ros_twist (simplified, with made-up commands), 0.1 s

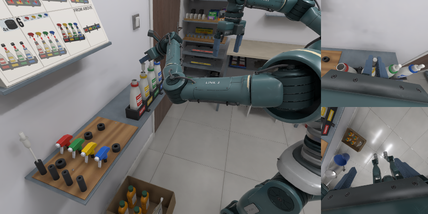R 411 68 355, 0 0 -100, 0 -100 0, 110. L 707 326 265, 70 42 -58, 50 -86 -1, 12. Base. Camera -149 705 611, 72 -41 -56, -49 -87 1

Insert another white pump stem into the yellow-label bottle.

right_twist: {linear: {x: 0.000, y: 0.000, z: 0.000}, angular: {x: 0.00, y: 0.00, z: 0.00}}
right_gripper: {position: 0.110}
left_twist: {linear: {x: -0.003, y: 0.009, z: -0.126}, angular: {x: 0.00, y: 0.00, z: 0.00}}
left_gripper: {position: 0.007}
cmd_vel: {linear: {x: 0.000, y: 0.000}, angular: {z: 0.00}}
